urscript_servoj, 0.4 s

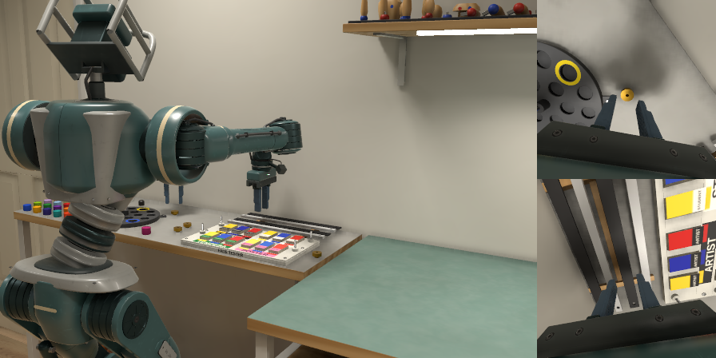R joints 90 28 -101 68 -86 80 -44, 575 -184 71, 0 0 -100, -99 12 0, 35. L joints 80 21 -84 58 81 -87 61, 593 157 53, 0 0 -100, 41 -91 0, 35. Torso joints 359. Base. Camera -1063 -906 514, 90 38 -19, 39 -92 1
servoj([1.5700, 0.4892, -1.7594, 1.1841, -1.4982, 1.3896, -0.7617]) # right
rq_move(174) # right
servoj([1.3918, 0.3638, -1.4725, 1.0119, 1.4117, -1.5128, 1.0698]) # left
rq_move(174) # left
set_torso([0.359])
set_base([0.000, 0.000, 0.0000])

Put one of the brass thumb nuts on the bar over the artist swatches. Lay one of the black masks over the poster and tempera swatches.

servoj([1.5672, 0.5016, -1.7619, 1.1880, -1.5010, 1.3876, -0.7649]) # right
servoj([1.3864, 0.3590, -1.4733, 1.0036, 1.4090, -1.5072, 1.0667]) # left
set_base([0.000, 0.000, -0.0002])
